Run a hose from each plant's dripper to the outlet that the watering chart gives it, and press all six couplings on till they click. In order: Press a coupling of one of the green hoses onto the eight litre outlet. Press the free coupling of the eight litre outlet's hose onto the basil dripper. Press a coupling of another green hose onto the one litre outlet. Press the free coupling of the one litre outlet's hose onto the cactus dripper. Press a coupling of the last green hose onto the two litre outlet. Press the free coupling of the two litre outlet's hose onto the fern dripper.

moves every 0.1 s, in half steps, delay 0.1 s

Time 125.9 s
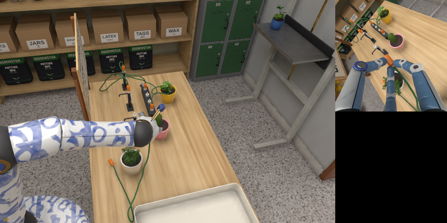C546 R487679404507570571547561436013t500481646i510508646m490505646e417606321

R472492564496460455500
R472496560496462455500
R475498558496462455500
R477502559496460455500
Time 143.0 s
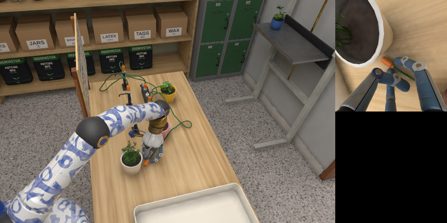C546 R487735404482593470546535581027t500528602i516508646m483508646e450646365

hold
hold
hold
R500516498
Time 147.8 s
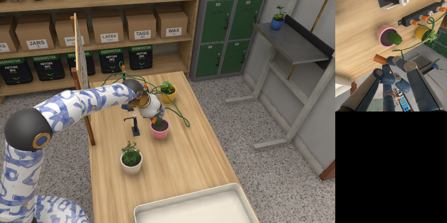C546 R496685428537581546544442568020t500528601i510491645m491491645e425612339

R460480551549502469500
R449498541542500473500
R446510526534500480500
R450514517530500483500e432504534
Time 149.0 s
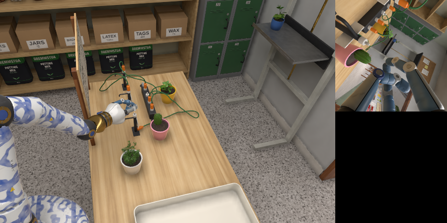C546 R469689443559520578512402516018t500528601i507491643m495491643e396615353

R502508509t500500501
R501502504t500500502
hold
hold
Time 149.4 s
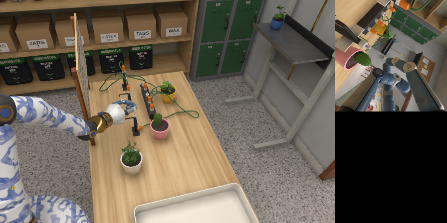C546 R470690444560519578512402515018t500528602i507491643m495491643e396617356

hold
R505498497502502502500t500500499
R516492489509508508500t500500498
R537482477518518514500
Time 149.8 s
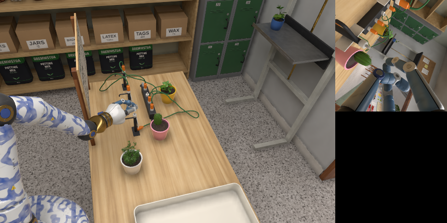C546 R470690444560519577513402514018t500528602i507491643m495491643e396616356

R558472460528530522500e522488480
R577464439539542532500e532482470
R591460416549552540500t500500501e536478462
R599458397559560544500t500500502e535478456
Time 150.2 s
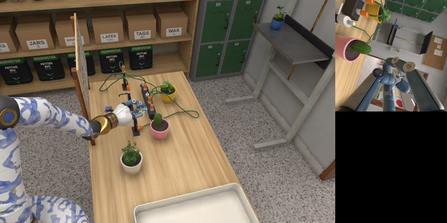C546 R484684434574515565532406486018t500528600i507491643m495491643e400614352

R601460375569570546500e532478447
R595464353578576548500e530478439
R580472336587582547500e525476432
R561482328593586546500t500500499e516478428
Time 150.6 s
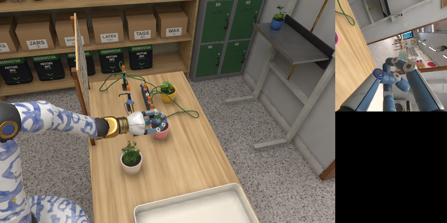C546 R505676406593519532537442427018t500528602i507491643m495491643e407609341

R539490328598588543500t500500498e506480424
R515498338598588539500e494484424
R492504352599588535500
R471506374596586531500
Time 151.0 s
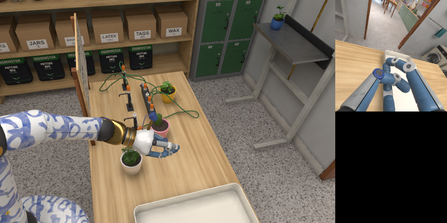C546 R512675370591540494488513402018t500528601i507491643m495491643e409605325

R458506398592584528500t500500501
R450504419587580525500t500500502e463496450
R448502443577570521500e456498461
R448500464570564517500e455500469
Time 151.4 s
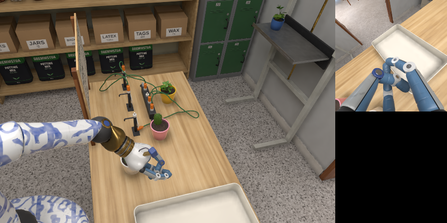C546 R502676349574565481436558449018t500528602i507491643m495491643e402604311

R451498480560554516500e460502474
R459494488550544514500t500500499e465504481
R469494494539534509500t500500498e472502488
R478496498527526507500e481502494
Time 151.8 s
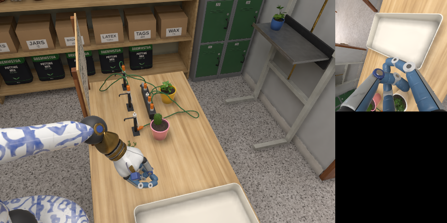C546 R493676345561578487421562501018t500528602i507491643m495491643e393604305

R487498502515514505500
R496498501507506503500
Rt500500501
Rt500500502
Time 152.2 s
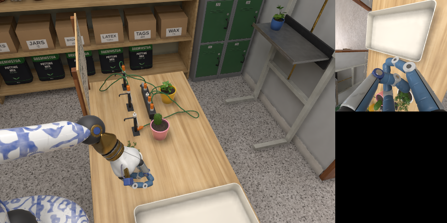C546 R490676345558581490420559514018t500528600i507491643m495491643e391604304

hold
hold
B498502500
Rt500500499 B494505500
Rt500500498 B489508499
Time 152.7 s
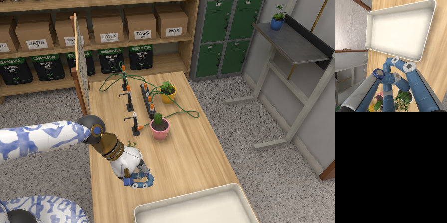C546 R490676345558581490420559514018t500528602i507491643m495491643e390604304

B485511499
B481515499
B477518499
Rt500500501 B472521498
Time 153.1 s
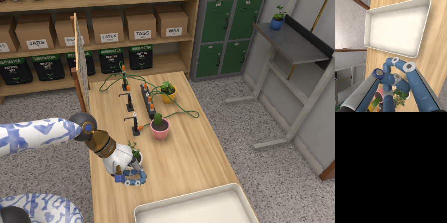C546 R483676348558581490420559514018t500528600i507491643m495491643e384604307

Rt500500502 B470523498
B466526498
B465528498
B462529498
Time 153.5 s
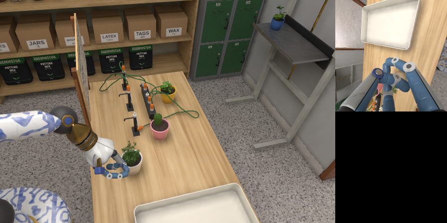C546 R469676354558581490420559515018t500528602i507491643m495491643e369604313

Rt500500499 B460531498
Rt500500498 B460531498
B460531498
B460531498
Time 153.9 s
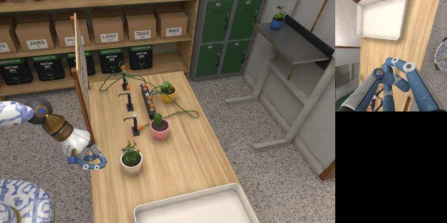C546 R450675361558581489420559515018t500528601i507491643m495491643e350604321

B459531498
Rt500500501 B461530498
Rt500500502 B463529498
B465527498
